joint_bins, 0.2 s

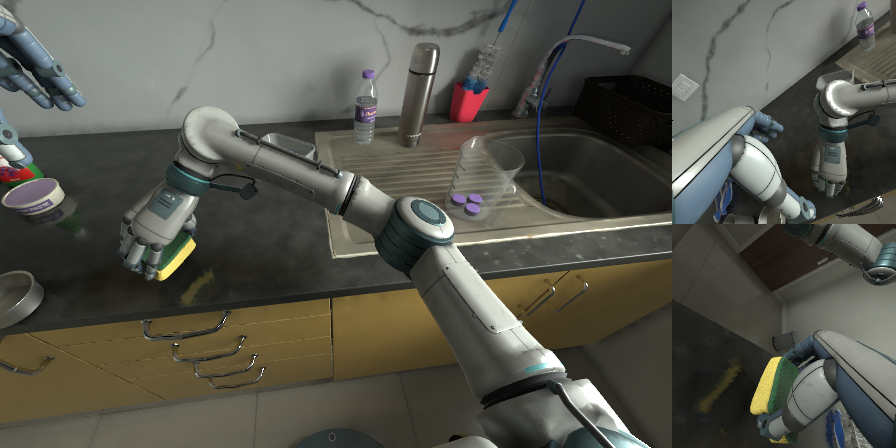R joints 88 1 109 64 -32 -95 -61, 478 205 59, 16 38 -91, -82 56 9, 74, tips 16 2 122, 21 92 122, 4 91 123, -13 88 119, -27 86 105. L joints 151 54 81 98 -33 -122 86, 446 203 317, 0 0 -100, -100 0 0, 93, tips 15 10 122, 21 -103 119, 4 -105 123, -13 -106 119, -28 -102 98. Torso joints 637. Camera 128 -18 443, 67 -15 -73, -23 -97 0

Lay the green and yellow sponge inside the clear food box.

129 144 126 137 118 147 138 163 128 128 128 128 128 128 128 128 128 128 127 128 128 128 128 128 128 128 128 128 128 128 255 128 128 128 128 128 128 128 128 128 128 128 128 128 128 128 128
